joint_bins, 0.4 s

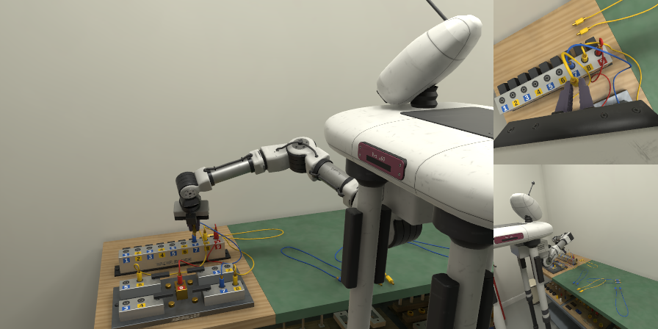R joints -12 108 -109 79 82 -82 105, 738 431 156, 49 -11 -86, -23 -97 0, 13. Torso joints 668. Base. Camera -588 589 774, 93 -24 -29, -26 -97 -2

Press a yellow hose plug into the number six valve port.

81 113 104 53 119 108 142 0 128 128 128 128
